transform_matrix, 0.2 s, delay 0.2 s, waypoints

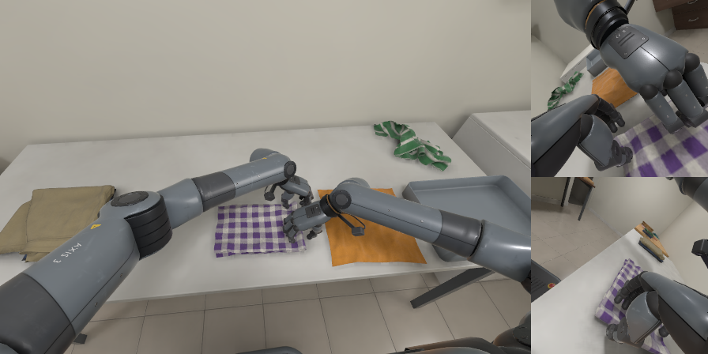R 443 -158 837, 0 5 -100, 4 100 5, 37, tips 17 20 124, 26 73 125, 6 73 124, -15 73 121. L 556 -162 841, 0 3 -100, 4 100 3, 36, tips 17 -20 124, 26 -73 125, 6 -73 125, -15 -74 121. Base. Head -7 49. Camera 128 -10 1488, 66 -8 -75, -12 -99 0
right matrix: -0.999 0.035 0.003 0.443 0.035 0.998 0.054 -0.158 -0.001 0.054 -0.999 0.837; gripper: 0.037; thumb: 0.017 0.020 0.124; index: 0.026 0.073 0.125; middle: 0.006 0.073 0.124; ring: -0.015 0.073 0.121
left matrix: -0.999 0.036 0.003 0.556 0.036 0.999 0.028 -0.162 -0.002 0.028 -1.000 0.841; gripper: 0.036; thumb: 0.017 -0.020 0.124; index: 0.026 -0.073 0.125; middle: 0.006 -0.073 0.125; ring: -0.015 -0.074 0.121
base: 0.000 0.000 0.000
head: -0.119 0.849

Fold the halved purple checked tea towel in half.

right matrix: -0.999 0.037 0.007 0.442 0.037 0.998 0.053 -0.159 -0.005 0.053 -0.999 0.826; gripper: 0.036; thumb: 0.017 0.021 0.123; middle: 0.006 0.074 0.124; ring: -0.015 0.074 0.121
left matrix: -1.000 0.027 0.004 0.556 0.027 0.999 0.026 -0.162 -0.003 0.026 -1.000 0.828; gripper: 0.037; thumb: 0.017 -0.021 0.124; index: 0.026 -0.073 0.124; middle: 0.006 -0.074 0.125
head: -0.123 0.849
